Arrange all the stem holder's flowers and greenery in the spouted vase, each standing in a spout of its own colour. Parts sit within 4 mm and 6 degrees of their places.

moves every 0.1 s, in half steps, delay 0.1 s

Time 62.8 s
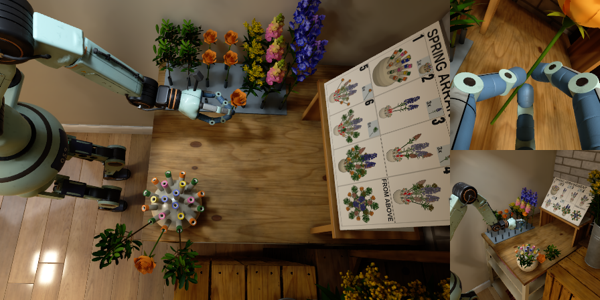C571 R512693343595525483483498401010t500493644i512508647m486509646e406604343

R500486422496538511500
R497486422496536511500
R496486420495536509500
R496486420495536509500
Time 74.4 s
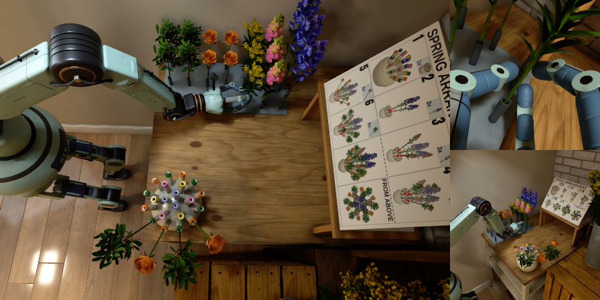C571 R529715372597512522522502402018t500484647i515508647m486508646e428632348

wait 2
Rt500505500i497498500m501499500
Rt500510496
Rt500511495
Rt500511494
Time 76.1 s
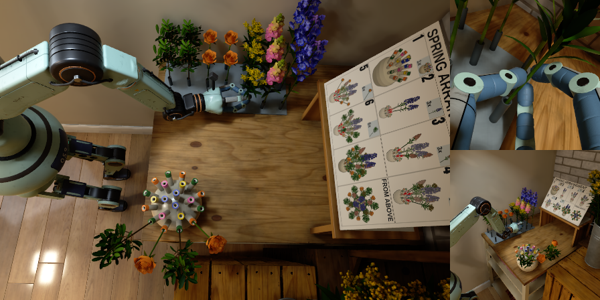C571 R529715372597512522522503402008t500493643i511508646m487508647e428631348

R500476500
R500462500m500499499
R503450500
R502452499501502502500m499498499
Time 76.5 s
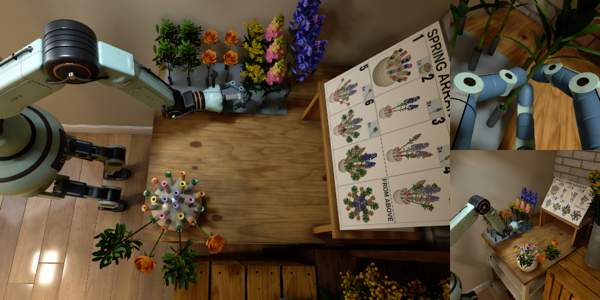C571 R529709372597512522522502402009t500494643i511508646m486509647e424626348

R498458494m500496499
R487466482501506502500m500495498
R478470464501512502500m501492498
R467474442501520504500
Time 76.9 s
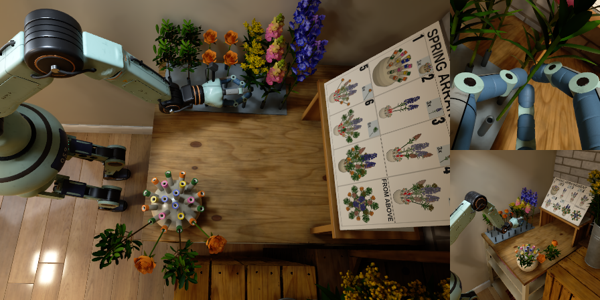C571 R527701369597512519518504402009t500494643i511508646m486510647e419618346

R460472424502526506500
R458472413502530506500
R460472408502530506500
R460472406502532509500
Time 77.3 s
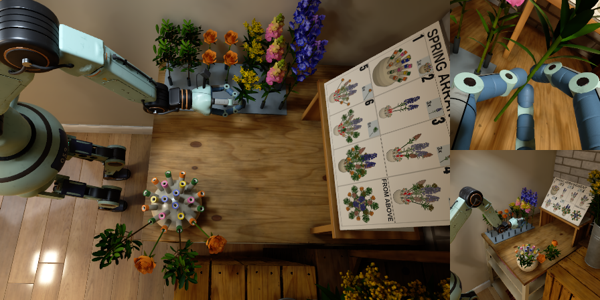C571 R519695352599516500499505400009t500494643i511508646m486509647e411609342

R463474406502532509500
R464474407502532509500
R464474405503532510500
R464474405503532510500
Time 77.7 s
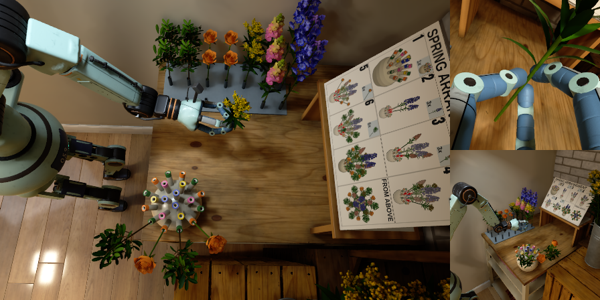C571 R511689331595522479477507403008t500494643i511508646m486509647e403601338

R463474403502532509500
R463474406504530507500
R461476407504530507500
R460476406502530509500
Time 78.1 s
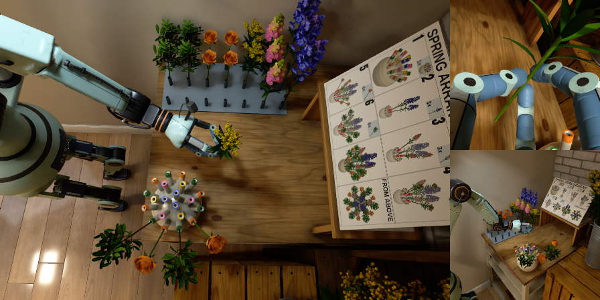C571 R502683309586529459455507411008t500494643i511508646m486509647e394595335

R460476406503530510500
R460478406505530509500
R460480406504528507500
R460482408504528507500
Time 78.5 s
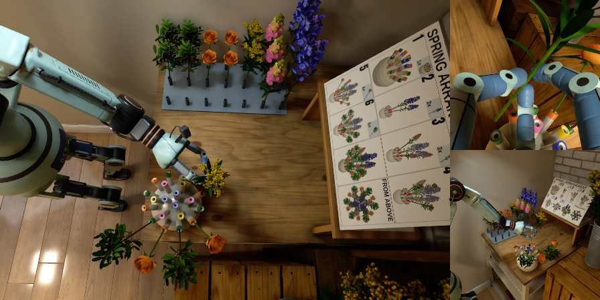C571 R493679288574536443437506422008t500494643i511508646m486509647e388592332

R458486413506526508500
R462494420506524508500
R466500432504520507500
R479506453502514506500
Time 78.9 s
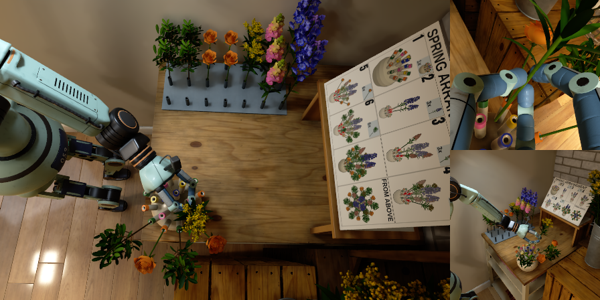C571 R484677269560542432424505435008t500494643i511508646m486509647e385591329

R489510475500508503500
R495508491
R499504498500502500500
R500500500
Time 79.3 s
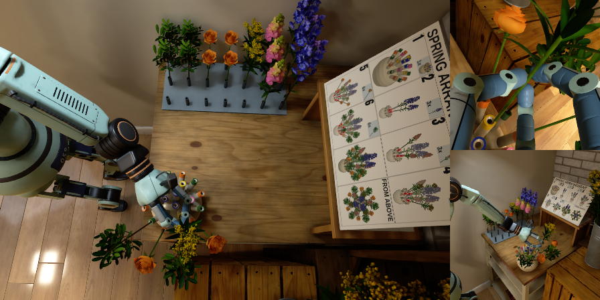C571 R482678264556543429421504439008t500494643i511508646m486509647e386591328

hold
hold
R501502502
R504506502
R504506502500500497500
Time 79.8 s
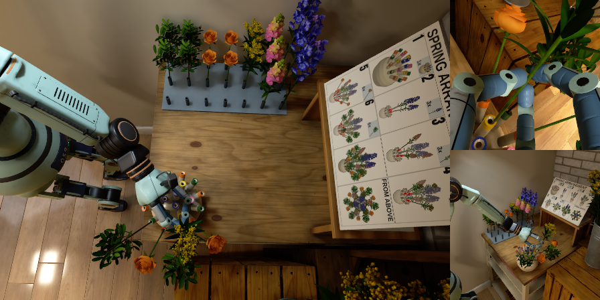C571 R482679264556544429420504440008t500494643i511508646m486509647e387592328

R503506500
R500508503
R500510503
R498510504
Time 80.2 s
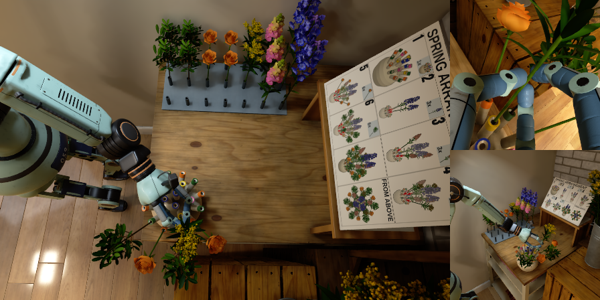C571 R482680265556543429420505440008t500494643i511508646m486509647e388592328

R498510504
R498510504
R498510501
R498510501
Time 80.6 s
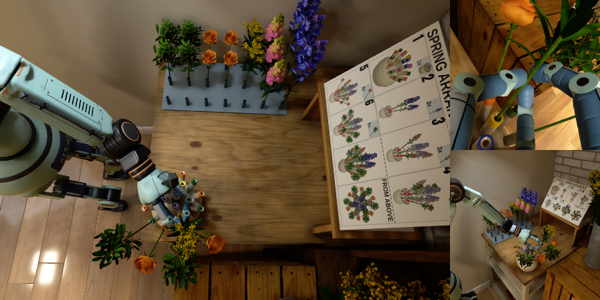C571 R482683266556543429421505440008t500494643i511508646m486509647e389593328

R498510504
R498510504
R498510504
R498510504
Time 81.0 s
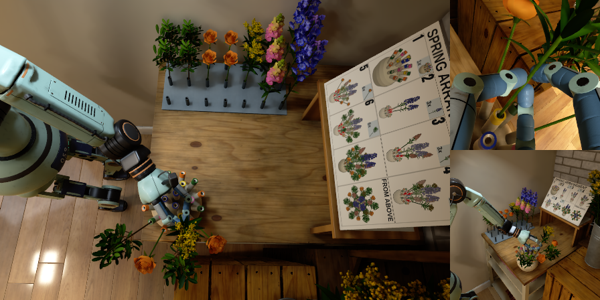C571 R482685266556543429420505440008t500494643i511508646m486509647e390593328

R498510504
R498510504
R498510504
R498510501
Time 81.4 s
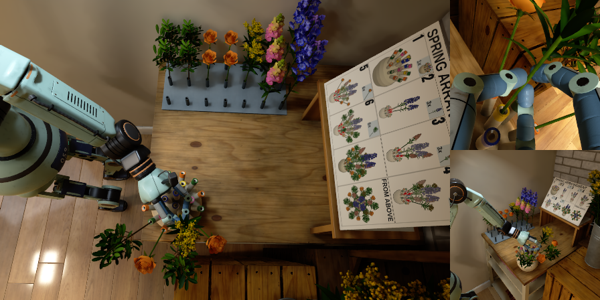C571 R481687267556543429420505440008t500494643i511508646m486509647e392594328

R498510501
R498510504
R498510504
R498510504
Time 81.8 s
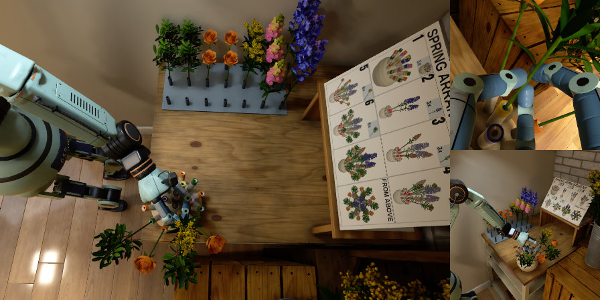C571 R481689268556543429420505440008t500494643i511508646m486509647e393595328

R498510504
R498510504
R497510503
R498510501
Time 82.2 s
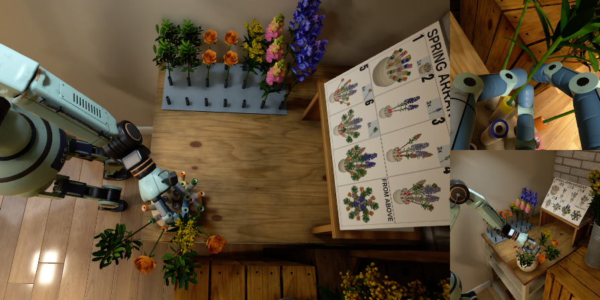C571 R480691269556543429420505440008t500494643i512508646m486509646e394595328

R500500500
hold
R500500500
hold
